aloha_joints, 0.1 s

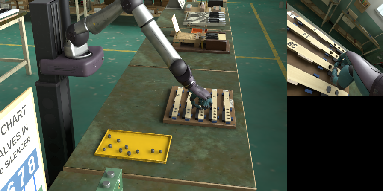R joints 15 59 1 81 60 7 -70, 687 -118 856, 0 0 -100, 100 -4 0, 3, tips 18 34 106, 19 58 108, 7 45 64, -10 43 57, -22 42 52. Torso joints 739. Base. Camera 697 -1621 1621, -17 89 -42, 98 18 0
[0.259, 1.038, 0.022, 1.405, 1.048, 0.123, -1.222, 0.03, 0.018, 0.034, 0.106, 0.019, 0.058, 0.108, 0.007, 0.045, 0.064, -0.010, 0.043, 0.057, -0.022, 0.042, 0.052, 0.739, 0.000, 0.000, 0.000]

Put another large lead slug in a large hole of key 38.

[0.228, 1.038, 0.006, 1.404, 1.051, 0.119, -1.199, 0.00, 0.018, 0.036, 0.104, 0.020, 0.053, 0.105, 0.007, 0.045, 0.065, -0.010, 0.043, 0.057, -0.022, 0.042, 0.051, 0.739, 0.000, 0.000, 0.000]
